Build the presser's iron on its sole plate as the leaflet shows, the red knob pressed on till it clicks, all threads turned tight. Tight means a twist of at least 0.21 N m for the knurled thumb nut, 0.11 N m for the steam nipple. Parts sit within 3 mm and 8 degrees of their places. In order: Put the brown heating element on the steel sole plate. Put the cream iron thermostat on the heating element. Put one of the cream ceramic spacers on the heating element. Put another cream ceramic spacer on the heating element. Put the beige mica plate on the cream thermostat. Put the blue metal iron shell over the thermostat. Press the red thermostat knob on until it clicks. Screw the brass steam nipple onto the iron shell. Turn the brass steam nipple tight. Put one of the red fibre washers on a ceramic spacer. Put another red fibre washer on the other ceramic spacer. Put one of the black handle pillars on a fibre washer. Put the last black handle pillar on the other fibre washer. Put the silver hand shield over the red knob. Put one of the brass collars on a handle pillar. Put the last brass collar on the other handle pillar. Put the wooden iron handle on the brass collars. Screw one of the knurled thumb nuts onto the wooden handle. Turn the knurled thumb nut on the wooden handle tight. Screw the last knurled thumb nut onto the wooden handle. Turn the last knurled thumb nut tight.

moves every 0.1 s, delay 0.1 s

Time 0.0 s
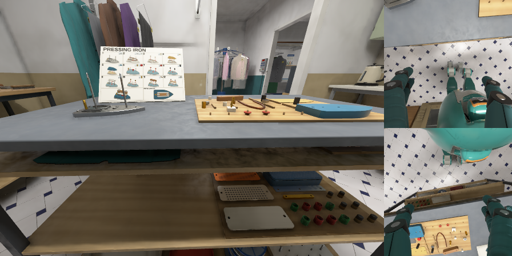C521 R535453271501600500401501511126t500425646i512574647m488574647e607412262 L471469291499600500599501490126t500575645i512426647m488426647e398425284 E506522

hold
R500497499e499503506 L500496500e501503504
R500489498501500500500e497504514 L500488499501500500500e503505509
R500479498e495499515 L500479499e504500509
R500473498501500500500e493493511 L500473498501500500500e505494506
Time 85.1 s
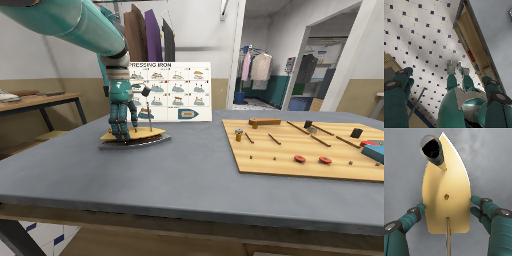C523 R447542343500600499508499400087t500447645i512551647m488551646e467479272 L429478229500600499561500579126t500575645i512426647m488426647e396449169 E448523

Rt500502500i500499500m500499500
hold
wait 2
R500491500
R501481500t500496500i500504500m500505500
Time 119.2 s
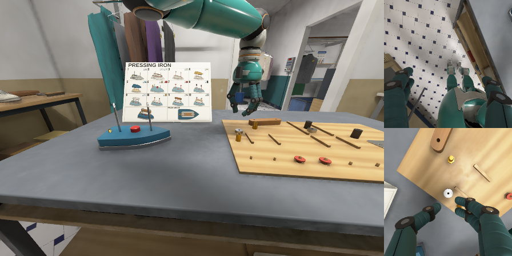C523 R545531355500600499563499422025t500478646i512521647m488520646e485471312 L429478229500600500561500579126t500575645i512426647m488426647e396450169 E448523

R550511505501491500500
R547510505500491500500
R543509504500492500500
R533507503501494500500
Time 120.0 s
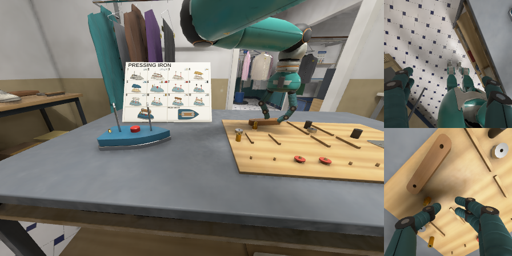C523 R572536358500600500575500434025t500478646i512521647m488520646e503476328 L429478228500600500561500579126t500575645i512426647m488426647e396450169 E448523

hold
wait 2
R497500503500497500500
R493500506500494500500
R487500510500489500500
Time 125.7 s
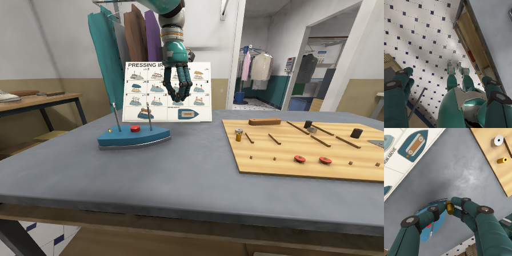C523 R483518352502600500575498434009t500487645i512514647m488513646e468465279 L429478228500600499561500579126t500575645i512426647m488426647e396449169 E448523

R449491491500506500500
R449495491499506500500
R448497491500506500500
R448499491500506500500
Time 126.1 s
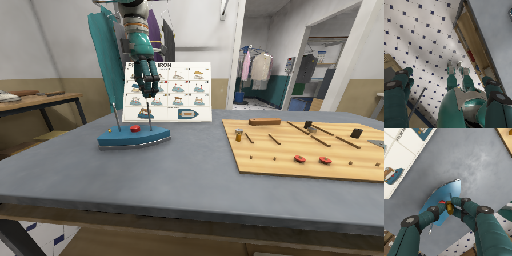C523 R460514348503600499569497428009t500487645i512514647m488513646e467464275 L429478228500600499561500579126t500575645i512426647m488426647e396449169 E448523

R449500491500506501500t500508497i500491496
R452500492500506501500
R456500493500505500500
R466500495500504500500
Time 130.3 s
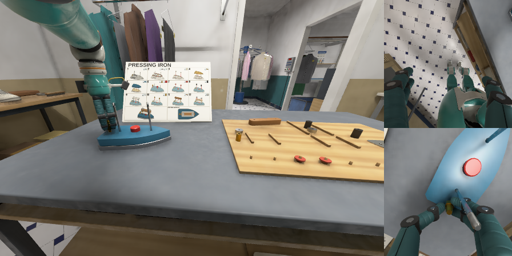C523 R430539342501600499560499420009t500486645i512513646m488512646e469476279 L429478228500600499561500579126t500575645i512426647m488426647e396449169 E448523

R500491500
R500484500
R500480500
R500481500
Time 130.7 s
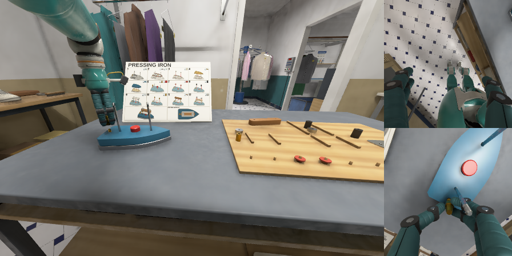C523 R430534342501600499560499420009t500486645i512513646m488512646e468474279 L429478228500600499561500579126t500575645i512426647m488426647e396449169 E448523

R500486500
R500493500
R500497500t500510496i500492497m500495498
hold
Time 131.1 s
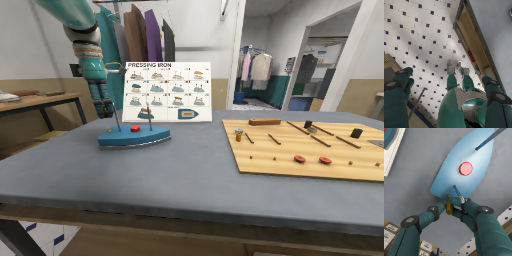C523 R430529342501600499560499420009t500486645i512513646m488512646e468471279 L429478229500600499561500579126t500575645i512426647m488426647e396449169 E448523

hold
R500509500501500499500
R500517500502500499500
R499521499503500499500
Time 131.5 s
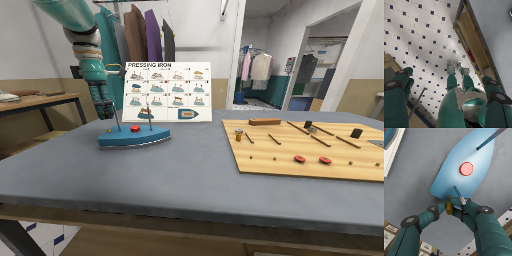C523 R430531342501600500560499420009t500487645i512513646m488512646e468471279 L429478228500600500561500579126t500575645i512426647m488426647e396449169 E448523

R499519499503500499500
R500512499
R500504500501500500500
hold
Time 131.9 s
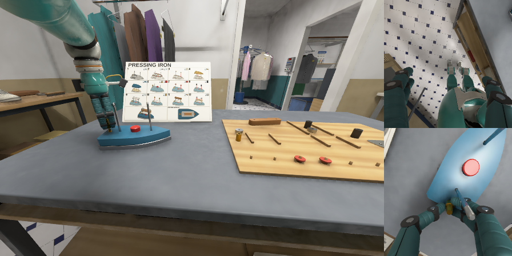C523 R430537342502600503560501420009t500487645i512513646m488512646e468476277 L429478229500600499561500579126t500575645i512426647m488426647e396449169 E448523

hold
hold
R500502500
R500504500
R500505500
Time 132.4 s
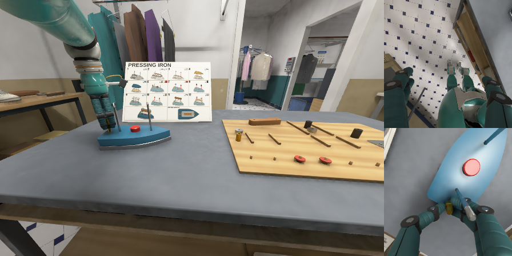C523 R430538342502600503560501420009t500487645i512513646m488512646e468476277 L429478228500600500561500579126t500575645i512426647m488426647e396449169 E448523

R500504500
R500504500
R501505500
hold
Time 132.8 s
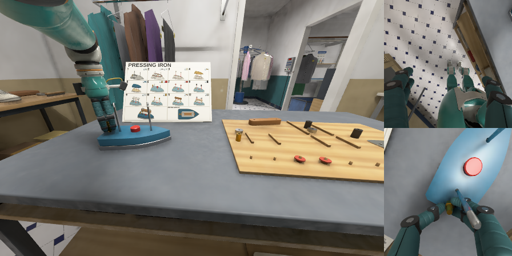C523 R430540342502600503560501420009t500487645i512513646m488512646e468477277 L429478228500600499561500579126t500575645i512426647m488426647e396449169 E448523

hold
hold
R501501501501522501500
R501500501501545501500
R501500500501554502500t500509497i500493498m500495499
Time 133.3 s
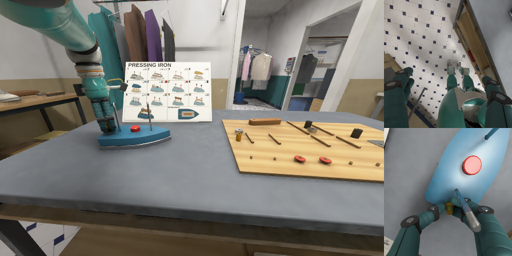C523 R430540342502600504541503409009t500487645i512513646m488512646e468477277 L429478228500600500561500579126t500575645i512426647m488426647e396449169 E448523

R501501500501554502500
R501500500501554502500t500508497
R501500500501554502500i500494498
R501501499501555502500t500507497m500496498
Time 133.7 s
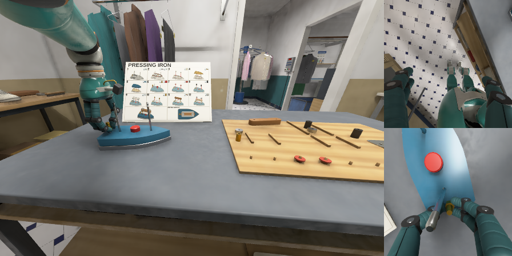C523 R431540342502600503462504407009t500487645i512513646m488513646e468477277 L429478228500600499561500579126t500575645i512426647m488426647e396449169 E448523

R501501499501551501500t500505498i500496499m500497499
R500500499501531501500t500502500i500499500m500499500
R500500500500507500500t500499500i500501500m500501500
R499500500500479499500t500498500i500502500m500502500
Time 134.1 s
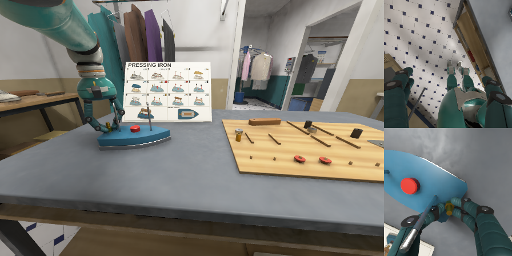C523 R431540342502600503418504443010t500486646i512513646m488513646e468477276 L429478229500600499561500579126t500575645i512426647m488426647e396449169 E448523

R499501501499457499500t500497499i500504500m500504500
R499500501499448498500t500497500i500504500m500504500e500497501
R500499501499446498500t500498500i500502500m500502500
R499499500499446498500m500501500
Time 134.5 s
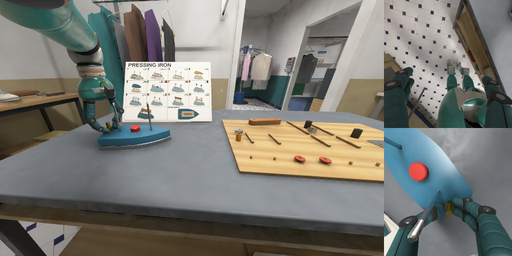C523 R431540342502600504466504406017t500483645i512517646m488517646e468477277 L429478229500600499561500579126t500575645i512426647m488426647e396449169 E448523

R499500500499446498500t500504500i500496500m500496500
R499500500498446498500
R499500500498450498500i500496500m500496500
R500501500499469499500t500502499i500499500m500499500
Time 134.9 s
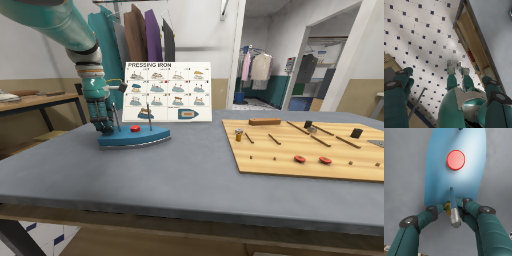C523 R430540342503600503536502407013t500485646i512515646m488514646e468477277 L429478228500600500561500579126t500575645i512426647m488426647e396449169 E448523

R500502500500493500500t500506498i500497499m500496499
R501501500501521501500t500505498m500497499
R501501500501543502500t500504499
R501501500501552502500m500496499
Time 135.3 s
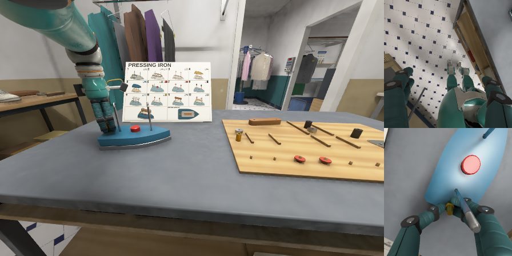C523 R430540342502600503548502412009t500487645i512513646m488513646e468477277 L429478228500600500561500579126t500575645i512426647m488426647e396449169 E448523

R501501500501554502500t500505498i500497499
R501500500501554501500m500495498
R501500500501554501500t500506498
R501500500501554502500i500496499
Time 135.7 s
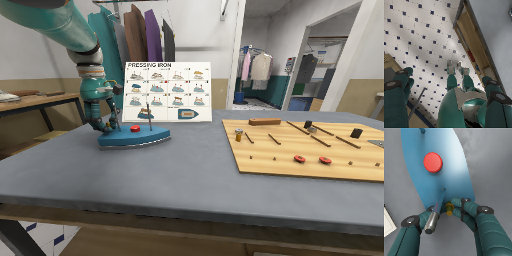C523 R431540342502600503471504404009t500487645i512513646m488513646e468477277 L429478228500600499561500579126t500575645i512426647m488426647e396449169 E448523

R500500499502550502500t500505498i500497499m500496499
R500500499501531501500t500501500i500499500m500499500
R500499500500507500500t500499500i500501500m500501500
R499499501499479499500t500498500i500503500m500502500
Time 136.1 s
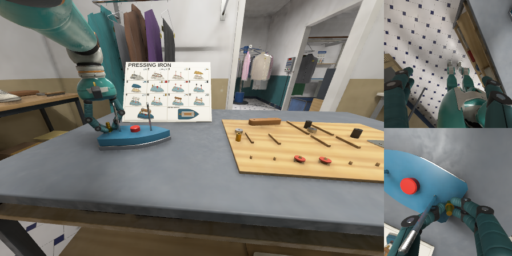C523 R431540342502600503418504443009t500487645i512513646m488513647e468477276 L429478228500600499561500579126t500575645i512426647m488426647e396449169 E448523

R499500501499458499500t500497500i500504500m500504500
R499500501499448499500t500497500i500504500m500504500e500497500
R499500500499446498500i500501500m500502500
R499499500499446498500
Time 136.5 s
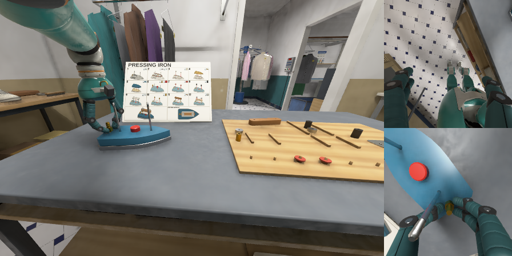C523 R431540342502600503457504410016t500484646i512517646m488516647e468477277 L429478228500600499561500579126t500575645i512426647m488426647e396449169 E448523

R500500500499446498500t500504500i500497500m500496500
R499500500499446498500i500496500m500495500
R499501499499450498500
R500501500499469499500t500502499i500499500m500499499
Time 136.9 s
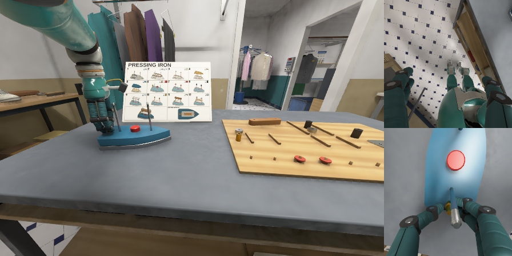C523 R430540342502600504535503407013t500485646i512515646m488515647e468477277 L429478228500600499561500579126t500575645i512426647m488426647e396449169 E448523

R500501500499492500500t500505497i500498499m500497498
R501501500500521501500t500508496i500496498m500496498
R501501500501543501500
R501500500502552502500
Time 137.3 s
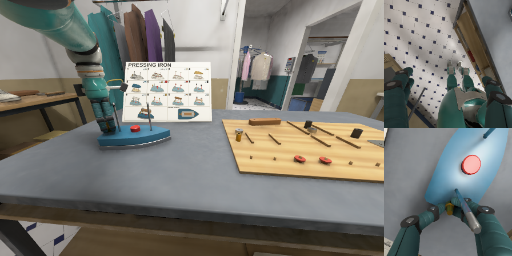C523 R430540342502600503540502408009t500487644i512513645m488513646e468477277 L429478229500600499561500579126t500575645i512426647m488426647e396449169 E448523

R501500500502554502500t500507497i500496499m500494498
R501500500501554502500t500508497
R501500500501554502500i500495499m500493498
R501500499501554502500
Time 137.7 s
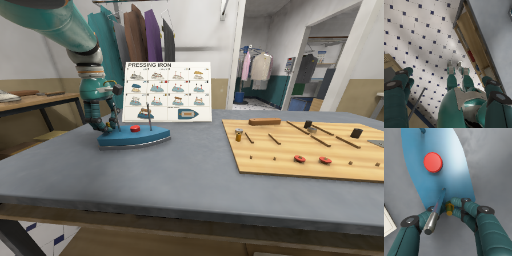C523 R431540342502600504471504404008t500488644i512513645m488513646e468478277 L429478228500600499561500579126t500575645i512426647m488426647e396449169 E448523

R500500499501550501500t500506498i500496499m500495499
R500499500501531501500t500502499i500499499m500498499
R500499500500507500500t500500499i500501500m500501500
R499499500499479499500t500498500i500503500m500503500
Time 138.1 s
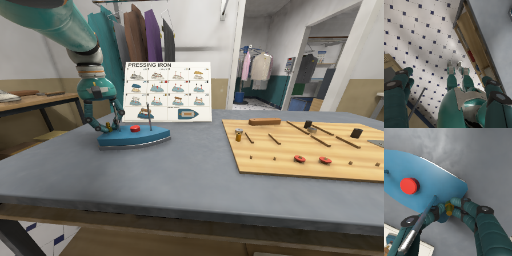C523 R431540342502600504418504443009t500487645i512513646m488513646e468477276 L429478228500600499561500579126t500575645i512426647m488426647e396449169 E448523

R499499501499458499500t500497500i500504500m500504500e500497501
R499500501499448499500
R499500500499446498500m500502500
R499500500499446498500t500498500
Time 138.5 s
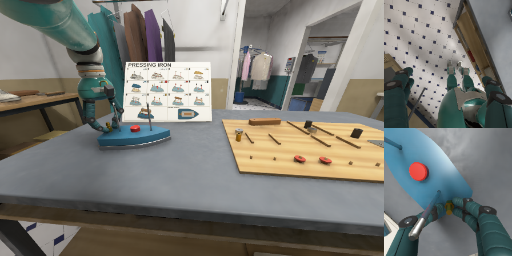C523 R431540342502600503466504406016t500484645i512517646m488516646e468477277 L429478228500600500561500579126t500575645i512426647m488426647e396449169 E448523

R499500500499446498500t500498500i500501501m500501500
R500500500499446498500
R500500499499450498500t500498501
R500500500499468499500m500501500
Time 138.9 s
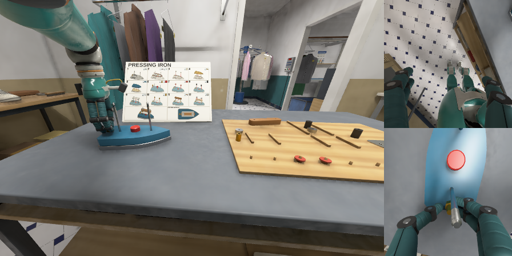C523 R430540342502600504544502410019t500482645i512518646m488517646e468478276 L429478228500600499561500579126t500575645i512426647m488426647e396449169 E448523

hold
R500500500
hold
R500500500500500500500
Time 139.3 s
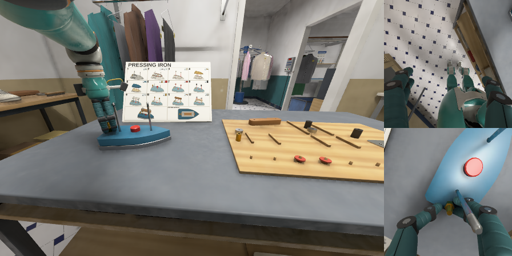C523 R430540342502600504560501420021t500480646i512518647m488518646e468478277 L429478229500600499561500579126t500575645i512426647m488426647e396449169 E448523

hold
Rt500506499i500495500m500496500
R499501500
R499501500500501500500t500505500i500495500m500496500
Rt500501500i500499500m500499500
